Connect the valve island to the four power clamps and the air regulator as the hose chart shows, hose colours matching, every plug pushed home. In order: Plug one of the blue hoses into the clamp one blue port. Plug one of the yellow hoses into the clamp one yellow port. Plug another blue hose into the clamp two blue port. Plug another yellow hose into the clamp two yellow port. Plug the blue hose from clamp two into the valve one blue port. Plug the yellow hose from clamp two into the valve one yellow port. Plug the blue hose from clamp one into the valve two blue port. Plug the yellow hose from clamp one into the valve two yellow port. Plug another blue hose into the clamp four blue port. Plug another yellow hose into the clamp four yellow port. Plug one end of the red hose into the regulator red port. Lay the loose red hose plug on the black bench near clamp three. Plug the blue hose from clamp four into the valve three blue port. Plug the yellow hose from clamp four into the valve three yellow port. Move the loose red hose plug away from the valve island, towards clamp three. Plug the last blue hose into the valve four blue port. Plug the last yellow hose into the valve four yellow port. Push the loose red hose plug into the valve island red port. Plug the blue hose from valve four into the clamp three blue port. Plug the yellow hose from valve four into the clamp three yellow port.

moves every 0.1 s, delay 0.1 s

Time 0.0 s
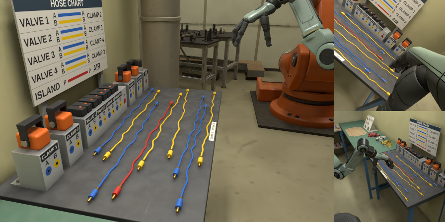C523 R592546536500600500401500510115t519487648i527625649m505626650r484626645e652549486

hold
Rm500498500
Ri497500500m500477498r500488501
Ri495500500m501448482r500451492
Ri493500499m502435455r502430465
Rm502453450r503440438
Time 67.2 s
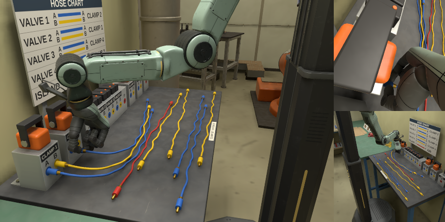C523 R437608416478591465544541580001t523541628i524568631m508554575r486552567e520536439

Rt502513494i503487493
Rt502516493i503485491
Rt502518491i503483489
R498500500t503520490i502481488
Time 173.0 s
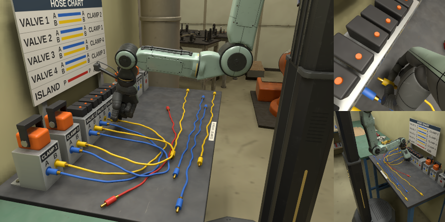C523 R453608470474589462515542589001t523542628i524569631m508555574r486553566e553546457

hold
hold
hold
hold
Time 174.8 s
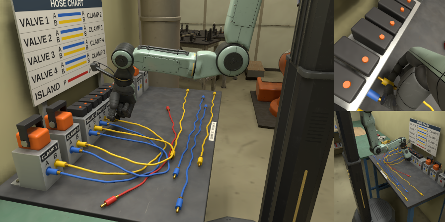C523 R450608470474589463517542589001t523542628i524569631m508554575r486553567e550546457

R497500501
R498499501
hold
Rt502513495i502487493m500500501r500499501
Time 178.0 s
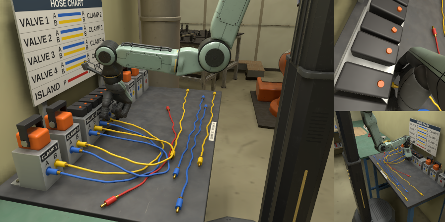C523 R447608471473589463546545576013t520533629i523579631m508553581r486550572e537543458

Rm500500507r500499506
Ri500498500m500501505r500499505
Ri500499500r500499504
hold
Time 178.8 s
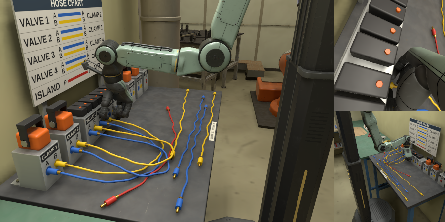C523 R448605472473589463546545577012t522534628i523578631m508553589r486549579e540544458

R530487496510494498500t502514495i502487494
R539491491516491497500t500498501i499501501m499500502r500500502
R545493488520489497500t499494503i498507504m499500503
R545494487520488498500i498508504
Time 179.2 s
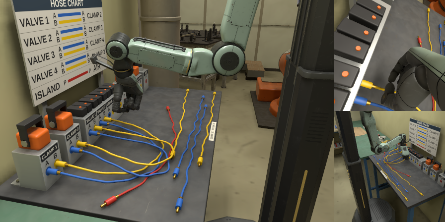C523 R466600470481596482537524590005t523539627i524573629m508553589r486549579e555547455

R542494489519489498500m500500501
R534496492515492499500i500501500
R525498494510494500500
R513499497506496499500
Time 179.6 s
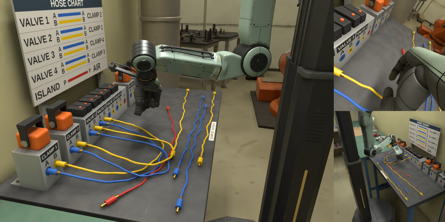C523 R480598467483598501525503597009t522536629i523576630m508553589r486549580e570547458

R504500499502499499500
hold
hold
hold
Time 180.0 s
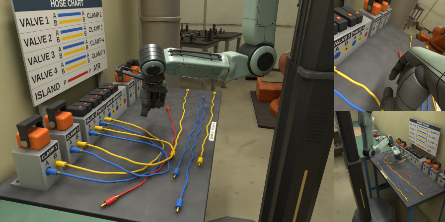C523 R482598466483598504523500597009t522536629i524577630m508553590r486549580e571547458

B500500497
B500500491
B500500484
B500500477
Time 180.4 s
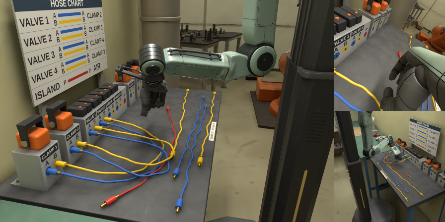C523 R483598468483599505525500597009t522536629i524577630m508553590r486549580e571547459

B500500471
B500500466
B500500461
B500500455
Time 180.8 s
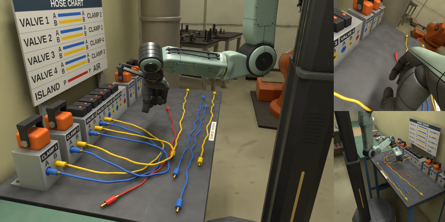C523 R485598479484599506536500593009t522536629i524577630m508553590r486549580e572547460

R500500501 B500500451
B500500447
B500500443
B500500439
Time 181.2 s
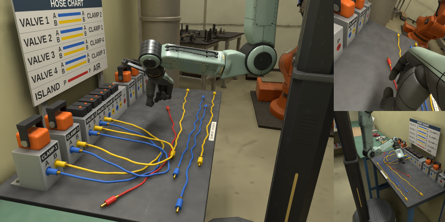C523 R491598495485599509551500586009t522536629i524577630m508553590r486549580e573547462

B500500437
B500500436
B500500434
B500500433
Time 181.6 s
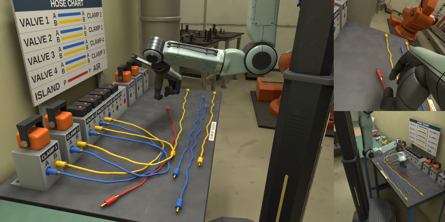C523 R501598513487599512567500574009t522536629i524577630m508553590r486549580e576547463

B500500432
B500500433
B500500435
B500500436
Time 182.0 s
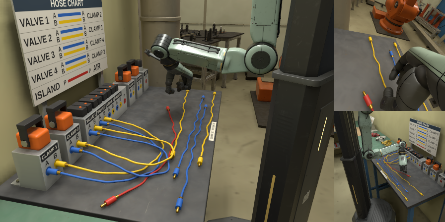C523 R514598527490599514579500561009t522536629i524577630m508553590r486549580e578547464

B500500438
B500500441
B500500445
B500500449
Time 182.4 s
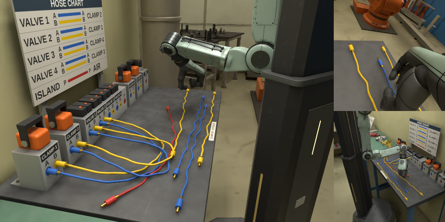C523 R531598539493599516590500543009t522536629i524577630m508553590r486549580e580547465

B500500454
B500500459
B500500464
B500500469
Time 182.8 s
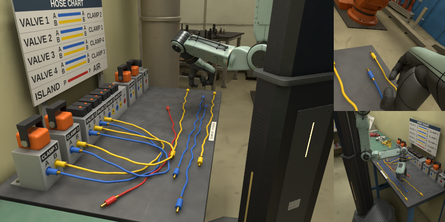C523 R543598545495599516595500531009t522536629i524577630m508553590r486549580e582547465

B500500475
B500500482
B500500488
R499500499 B500500494
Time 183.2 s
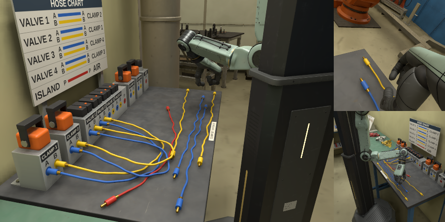C523 R548598547496599517597500525009t522536629i524577630m508553590r486549580e583547465

hold
hold
R499503490
R497507479500501500500
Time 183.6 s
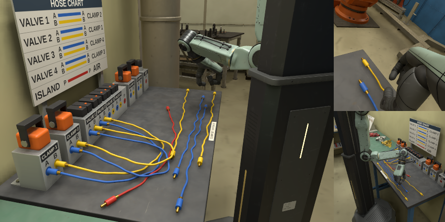C523 R549598547496598517597500525009t522536629i524577630m508553590r486549580e584546465

R495508469500502500500
R494508462500502500500
R494513462500502501500
R495519466499502501500
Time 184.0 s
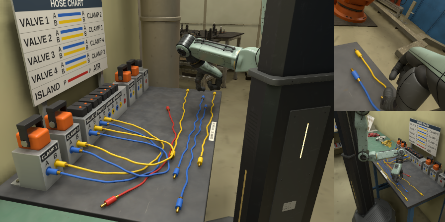C523 R546602532497598518598499522009t522536629i524577630m508553590r486549580e591546462

R496521474
R497518483499501500500
R498510491
hold
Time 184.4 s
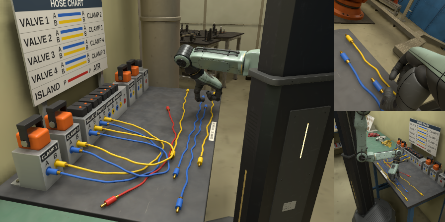C523 R545610522497598518598499520009t522536629i524577630m508553590r486549580e593545463

hold
hold
R501505506499501500500
R502511511
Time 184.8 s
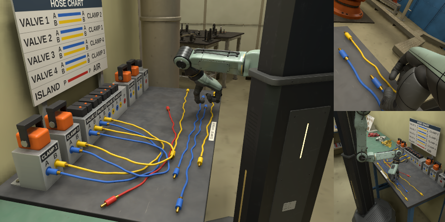C523 R545611523497598517598500519009t522536629i524577630m508553590r486549580e593545463

R501513511500502500500
R501513509500502500500
R501513507
R500511503
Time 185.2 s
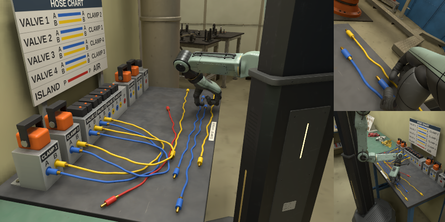C523 R545616527497599516599500517009t522536629i524577630m508553590r486549580e589546464

R499510501
R498508500
R498507500t501502500i500501501
R498507500t500505500i499501501
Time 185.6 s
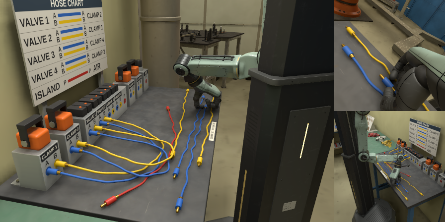C523 R545619527498598517599499517010t522536628i524578629m508553590r486549580e588546464

Ri499501501
Rt500503500i499501501
Rt501502499i501496500m500500499r500500499
Rt501499500i500499501m500499500
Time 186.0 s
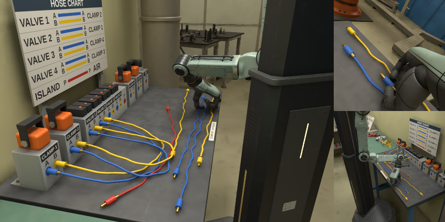C523 R545619527498598517599499517008t522539628i523580629m508553590r486549580e588546465

Rt501508496i501491497m500500497r500500497
Rt502516492i503484493m500500496r500500496
Rt503520490i504480491m500500496
Ri503485494m500500496r500500497
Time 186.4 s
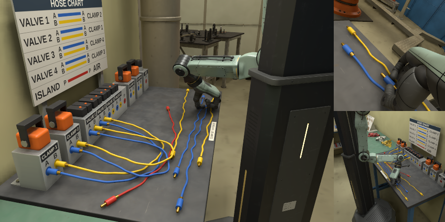C523 R545619527498599517599499517000t523544625i525574626m508553586r486549576e588546464

Ri502485495m500500496r500500497
Rt502517492i501484494m500500496r500500497
Rt502518491i502483493m500500496r500501497
Ri502482492m500500496r500501497
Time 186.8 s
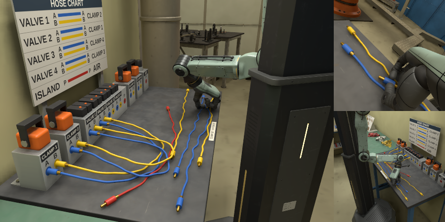C523 R545619528498599517599499517000t523545626i525573627m508552581r486549572e588546464

hold
Rt502520489i496482492m500501497r500501497
Ri491486494r500501497
hold
